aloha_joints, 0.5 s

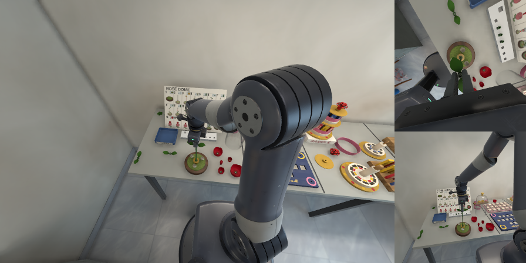R joints -30 26 97 1 57 -52, 401 205 218, -1 1 -100, 99 -15 -1, 13. Torso joints 538. Base. Head 6 50. Camera 17 162 779, 63 6 -77, 10 -100 0
[-0.532, 0.461, 1.694, 0.017, 0.993, -0.900, 0.11, 0.538, 0.000, 0.000, 0.000, 0.099, 0.878]

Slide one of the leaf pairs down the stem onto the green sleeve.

[-0.433, 0.438, 1.807, 0.264, 0.805, -1.162, 0.10, 0.538, 0.000, 0.000, 0.000, 0.100, 0.878]
